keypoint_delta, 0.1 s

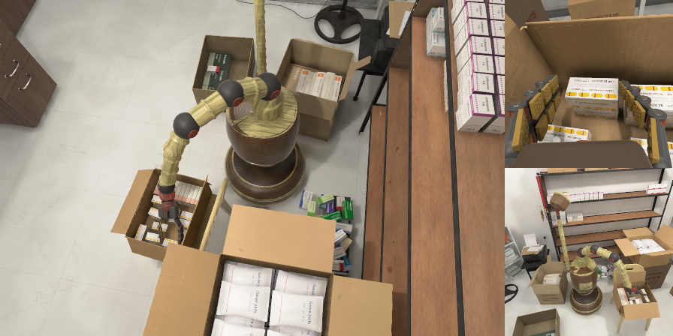R -503 1787 417, 1 57 -82, -99 12 7, 88. Base. Camera 2323, -5 91 41, 100 5 0

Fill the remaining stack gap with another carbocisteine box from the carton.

R514500495481507497490498506 B500500500
